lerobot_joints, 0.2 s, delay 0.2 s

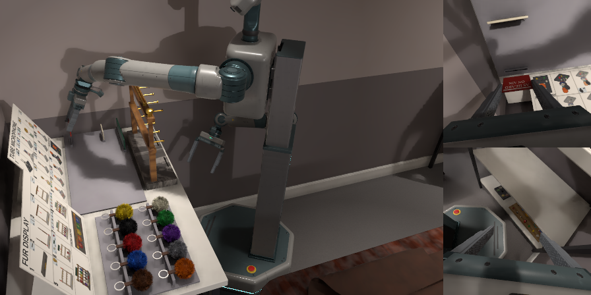R joints -32 10 -14 125 -150 68 -68, 261 -66 641, 24 55 -80, 96 -22 14, 128. L joints 92 5 -122 52 85 -63 -91, 848 128 888, 35 25 -90, -58 82 0, 79. Torso joints 733. Base. Camera -170 1527 1828, 17 -82 -54, -97 -23 5
{"right_j1.pos": -31.9, "right_j2.pos": 9.9, "right_j3.pos": -14.0, "right_j4.pos": 125.0, "right_j5.pos": -150.3, "right_j6.pos": 68.2, "right_j7.pos": -67.9, "right_grip.pos": 100, "left_j1.pos": 92.0, "left_j2.pos": 5.2, "left_j3.pos": -122.3, "left_j4.pos": 52.3, "left_j5.pos": 84.6, "left_j6.pos": -63.3, "left_j7.pos": -90.7, "left_grip.pos": 62, "t1.pos": 733.0, "forward.pos": 0.0, "left.pos": 0.0, "turn_left.pos": 0.0}

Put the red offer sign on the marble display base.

{"right_j1.pos": -32.0, "right_j2.pos": 9.9, "right_j3.pos": -14.0, "right_j4.pos": 125.3, "right_j5.pos": -150.3, "right_j6.pos": 68.5, "right_j7.pos": -67.7, "right_grip.pos": 100, "left_j1.pos": 106.0, "left_j2.pos": 9.3, "left_j3.pos": -120.1, "left_j4.pos": 69.4, "left_j5.pos": 87.2, "left_j6.pos": -68.8, "left_j7.pos": -82.1, "left_grip.pos": 54, "t1.pos": 731.1, "forward.pos": -0.1, "left.pos": 0.0, "turn_left.pos": 0.0}
